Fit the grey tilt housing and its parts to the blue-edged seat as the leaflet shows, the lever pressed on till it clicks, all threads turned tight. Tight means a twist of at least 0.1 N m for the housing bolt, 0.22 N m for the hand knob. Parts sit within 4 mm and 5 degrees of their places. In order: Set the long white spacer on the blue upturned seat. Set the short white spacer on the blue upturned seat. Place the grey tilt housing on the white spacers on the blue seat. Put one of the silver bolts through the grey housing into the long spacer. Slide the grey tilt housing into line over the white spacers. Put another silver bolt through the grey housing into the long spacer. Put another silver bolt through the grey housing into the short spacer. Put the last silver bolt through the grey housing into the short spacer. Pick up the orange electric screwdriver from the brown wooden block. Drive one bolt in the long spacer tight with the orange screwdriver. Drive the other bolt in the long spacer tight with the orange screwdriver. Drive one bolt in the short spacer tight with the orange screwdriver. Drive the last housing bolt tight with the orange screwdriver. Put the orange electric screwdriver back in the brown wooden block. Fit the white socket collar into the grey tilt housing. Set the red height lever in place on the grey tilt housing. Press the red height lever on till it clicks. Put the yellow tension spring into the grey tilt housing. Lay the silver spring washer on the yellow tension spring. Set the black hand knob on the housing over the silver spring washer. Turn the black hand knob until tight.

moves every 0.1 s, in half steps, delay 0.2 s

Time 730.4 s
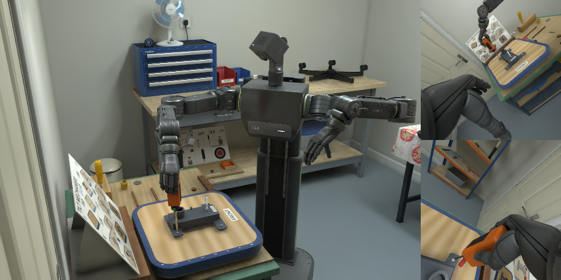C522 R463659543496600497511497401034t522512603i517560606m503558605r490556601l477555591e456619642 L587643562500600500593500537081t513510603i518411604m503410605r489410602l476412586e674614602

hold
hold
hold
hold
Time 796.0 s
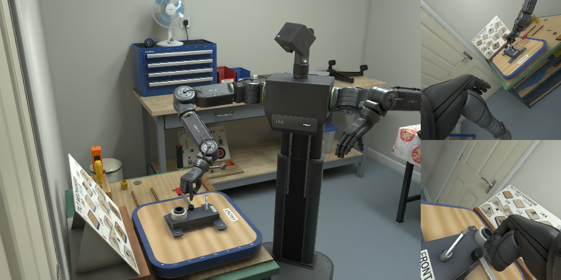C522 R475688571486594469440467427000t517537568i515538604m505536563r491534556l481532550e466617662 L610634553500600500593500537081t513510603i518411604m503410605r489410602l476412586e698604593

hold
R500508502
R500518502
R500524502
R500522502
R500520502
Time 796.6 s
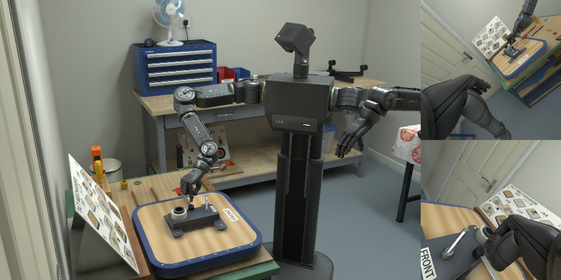C522 R475690571486594469440467427000t517537568i515538604m505536563r491534556l481532550e467619662 L610634553500600500593500537081t513510603i518411604m503410605r489410602l476412586e698604593

R500518502
R500516502
R500516502
R501522504
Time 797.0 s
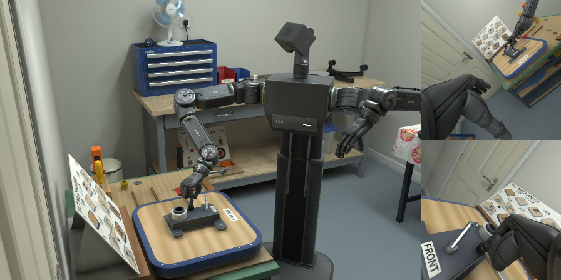C522 R475693571486594469440467427000t517537568i515538604m505536563r491534556l481532550e467620661 L610634553500600500593500537081t513510603i518411604m503410605r489410602l476412586e698604593

R499528502
R499530502i499502501e505508486
hold
Ri499502501
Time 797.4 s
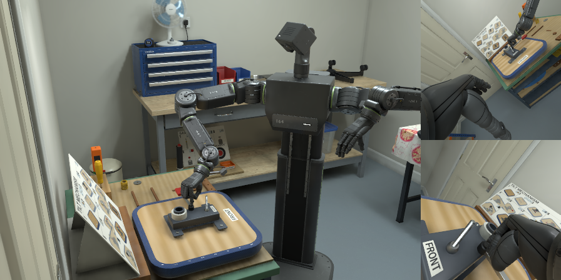C522 R475693571485593467440465428000t517537568i515539604m505536563r491534556l481532550e467621660 L611634554500600500593500537081t513510603i518411604m503410605r489410602l476412586e698604593

R496524499i500502501
R496512499
R496496499i500501500
R496482499
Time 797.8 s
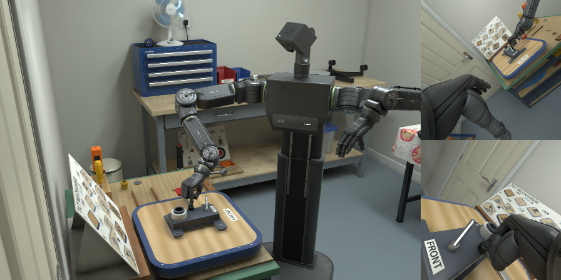C522 R476693572485593467440465428000t517537568i514541605m505536563r491534556l481532550e467621660 L611634554500600500593500537081t513510603i518411604m503410605r489410602l476412586e698604593

R498466499
R500456502
R503454505i500501500
R503468505
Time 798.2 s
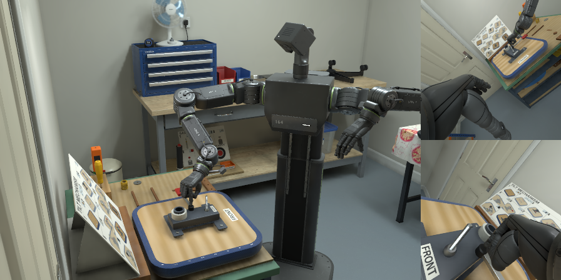C522 R475690571486594469440467427000t517537568i515539604m505536563r491534556l481532550e467619662 L610634553501600500593499537081t513510603i518411604m503410605r489410602l476412586e698604593

Ri500501500
Ri500501500
hold
Ri500501500
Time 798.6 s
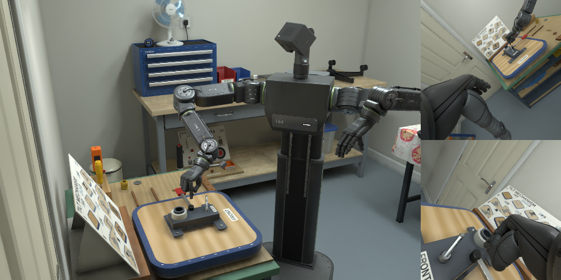C522 R475686571486594469440467427000t517537568i515538604m505536563r491534556l481532550e466617663 L611634553500600500593500537081t513510603i518411604m503410605r489410602l476412586e698604593

Ri500501500
Rt500500502i499503501
Rt500499513i499516504m500501509
Rt498486531i499532504m499509527
